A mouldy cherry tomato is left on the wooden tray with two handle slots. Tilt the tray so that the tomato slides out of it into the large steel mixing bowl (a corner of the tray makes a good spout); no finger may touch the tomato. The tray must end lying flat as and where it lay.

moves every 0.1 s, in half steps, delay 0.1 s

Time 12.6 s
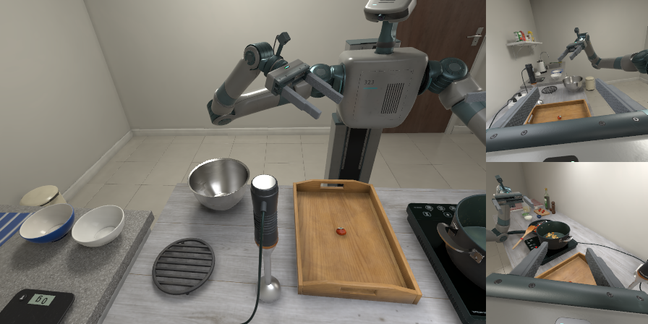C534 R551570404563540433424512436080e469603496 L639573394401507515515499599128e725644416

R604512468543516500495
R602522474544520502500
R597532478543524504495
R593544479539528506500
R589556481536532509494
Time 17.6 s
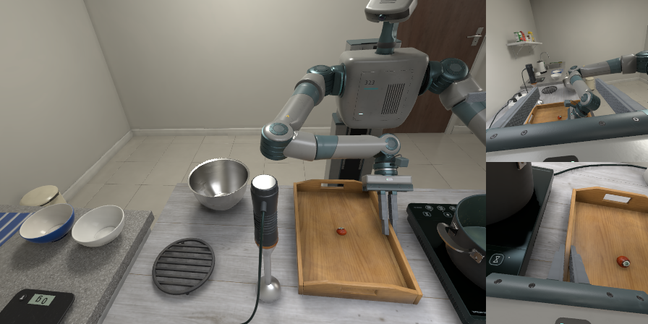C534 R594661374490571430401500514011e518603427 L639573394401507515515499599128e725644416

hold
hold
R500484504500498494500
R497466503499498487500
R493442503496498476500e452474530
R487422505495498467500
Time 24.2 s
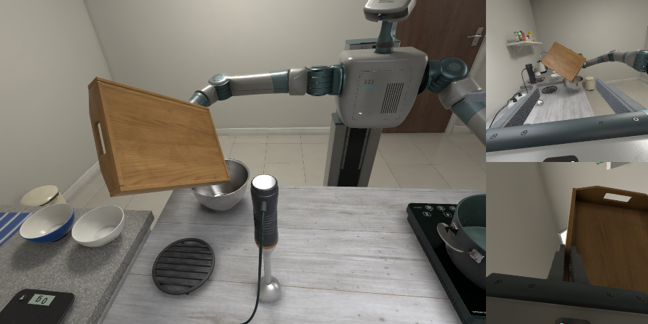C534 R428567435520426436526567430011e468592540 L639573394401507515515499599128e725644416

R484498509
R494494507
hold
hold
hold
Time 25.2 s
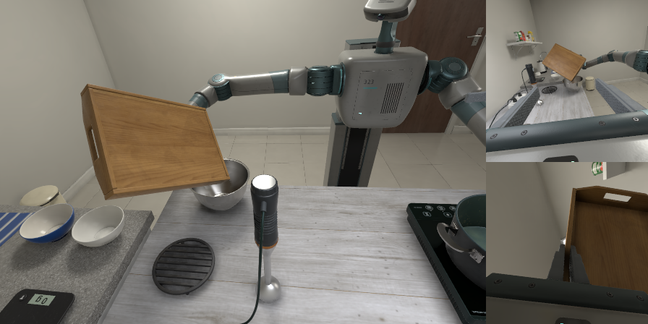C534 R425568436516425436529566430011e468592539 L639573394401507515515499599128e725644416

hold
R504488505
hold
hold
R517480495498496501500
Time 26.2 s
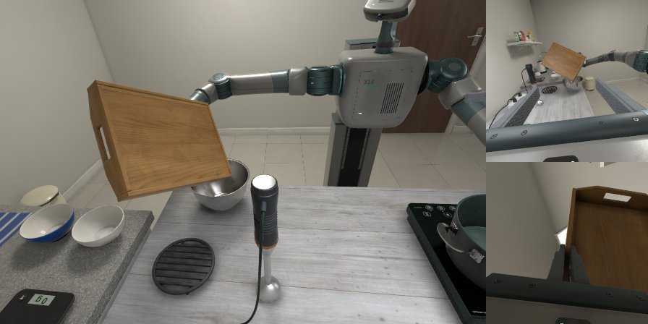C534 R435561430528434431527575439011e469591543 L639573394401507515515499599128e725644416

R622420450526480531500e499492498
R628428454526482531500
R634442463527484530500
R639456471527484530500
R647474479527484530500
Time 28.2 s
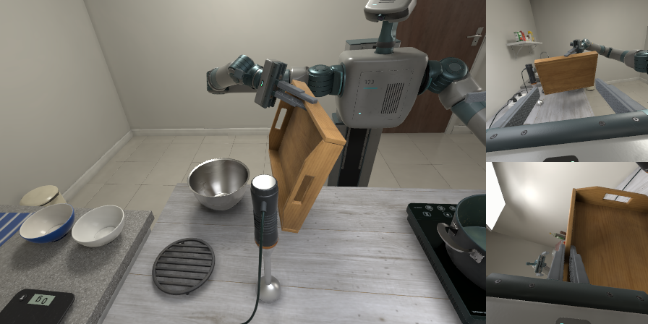C534 R544571405567524430466594500011e466584522 L639573394401507515515499599128e725644416

R612564430498498527500e507506352
R604572427499500529500
R592586428498504533500
R579602429499508535500
R564616435501514539500
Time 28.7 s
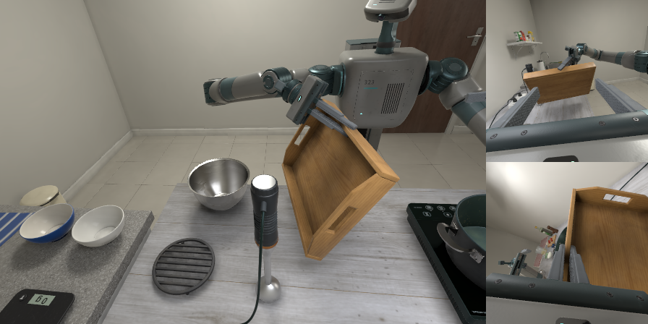C534 R565587391561536429449586500011e469586495 L639573394401507515515499599128e725644416

R554624441502516542500
R548628448503516544500e545528372
R546628455504516548500e554526368
R550622464505512550500e564526366
R557614475507508553500e577524360
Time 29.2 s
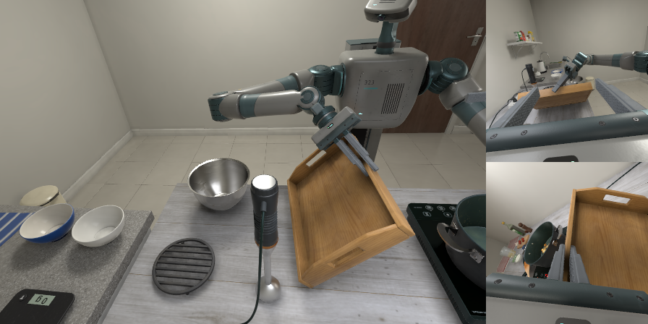C534 R576613379541552425428569508011e478592469 L639573394401507515515499599128e725644416

R562608483508504555500e586522361
R563604489508502555500e596520366
R560606493508500555500e602520374
R554604495509500553500e602518385
R544600497507498549500e597522404
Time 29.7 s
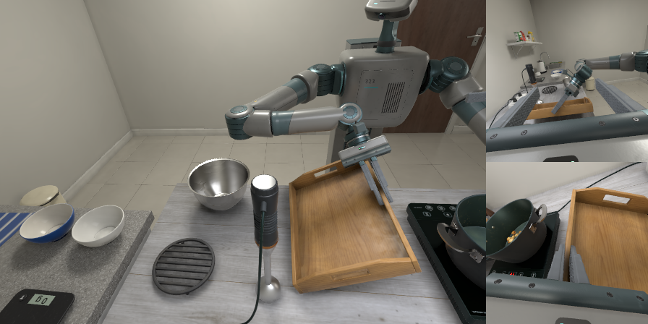C534 R587633375519564426410542513011e493596448 L639573394401507515515499599128e725644416

R536592498507498543500e589524422
R526580500506498536500e575522441
R518570501505498533500e563518453
R514560503505498528500
R510550503504498524500
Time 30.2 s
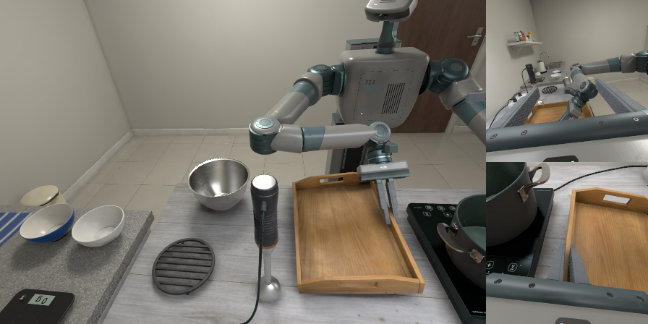C534 R594653374498570429402512514011e513602430 L639573394401507515515499599128e725644416

R506540504504498520500
R503530503503500514500
R502518504502500510500
hold
hold
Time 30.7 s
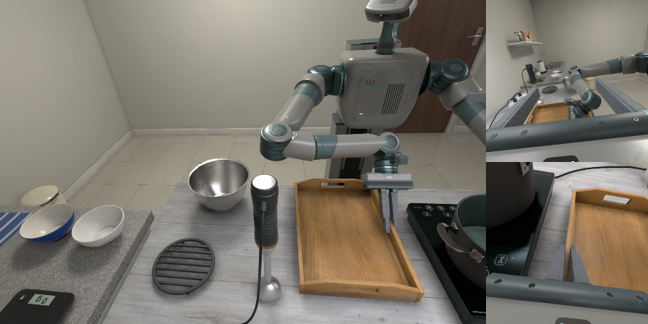C534 R595660374490570430401500514011e518604427 L639573394401507515515499599128e725644416

R500496504503498501500
hold
hold
hold
R501496502503498503500
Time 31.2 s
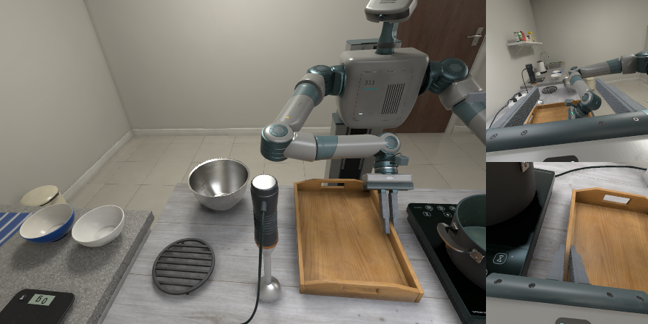C534 R595660374490571430401500514011e518604427 L639573394401507515515499599128e725644416

hold
R501498502503500501521
hold
hold
hold
R499494503500498500528
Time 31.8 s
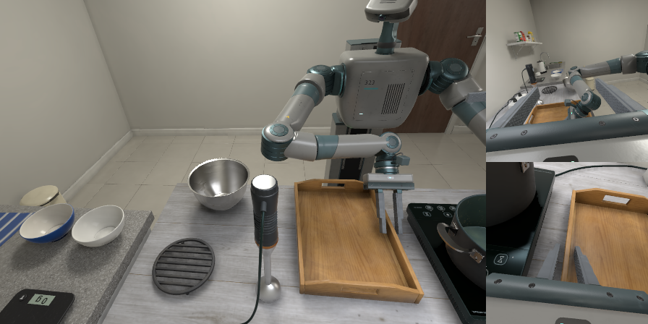C534 R595660374490571431401500514032e518604427 L639573394401507515515499599128e725644416

R500484506
R501466513
R501446519
R503424529e500450494
R504406542
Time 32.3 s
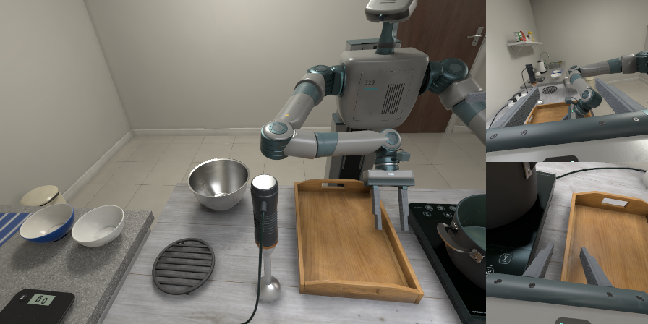C534 R595656376491571430401500513060e518602427 L639573394401507515515499599128e725644416

R507396553
R508396562e513412488 Le500500500
R507404560e514392492
R508418555e517384495
R506438547e517398499
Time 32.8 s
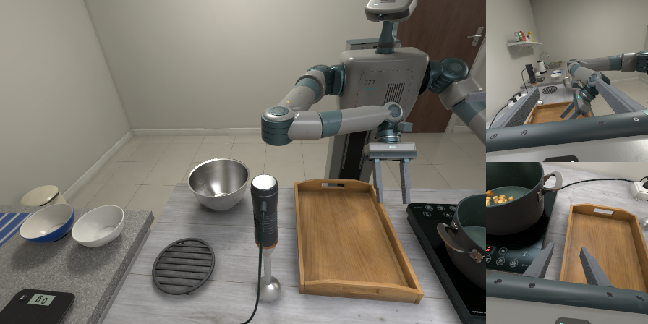C534 R597636386491571430401500513060e520582425 L639573394401507515515499599128e725644416

R504454537e514416503
R502472525e506444504
hold
hold
R499496503
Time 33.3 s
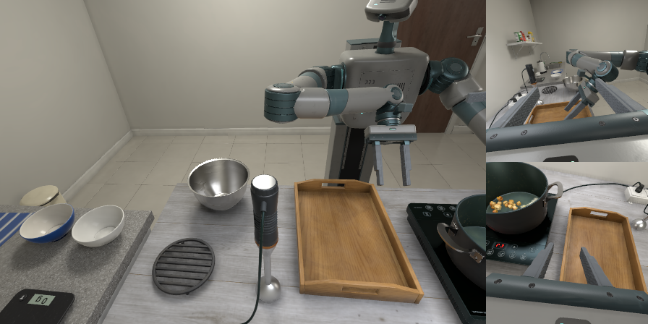C534 R598628392491571430401500513060e521570425 L639573394401507515515499599128e726644416

hold
hold
hold
R499498503
R496500502
R494502502
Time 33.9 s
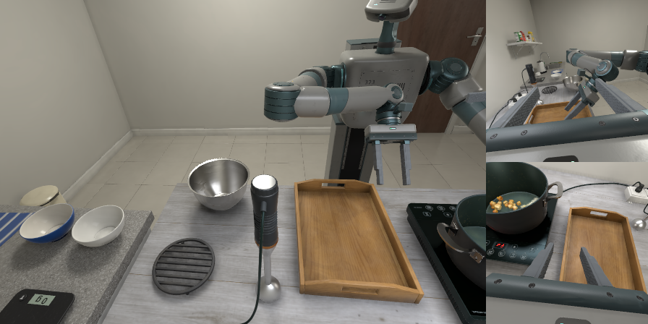C534 R597628392490571430401500513060e521570425 L639573394401507515515499599128e726644416

hold
hold
hold
hold
hold
hold
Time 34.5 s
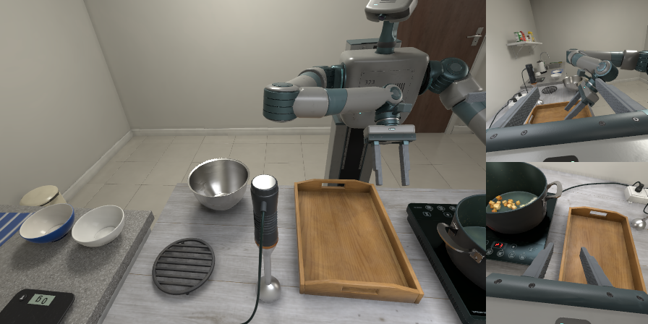C534 R597628392490571430401500513060e521571426 L639573394401507515515499599128e726644416

hold
hold
hold
hold
hold
hold
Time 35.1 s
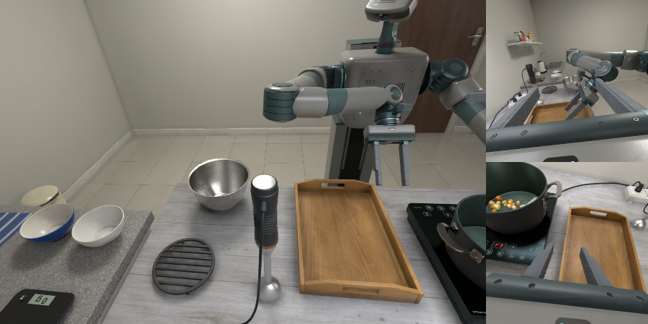C534 R597628392490571430401500513060e521571426 L639573394401507515515499599128e726644416

hold
hold
hold
hold
hold
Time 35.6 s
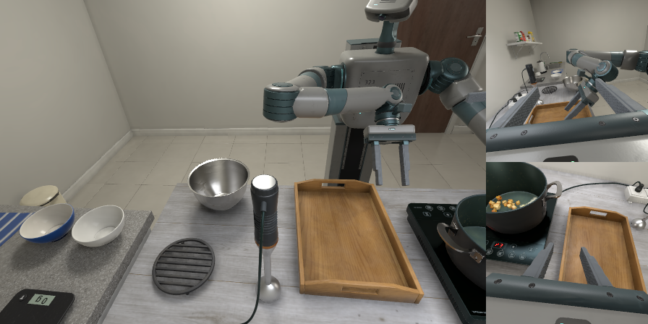C534 R597628392490571430401500513060e521571426 L639573394401507515515499599128e726644416

done
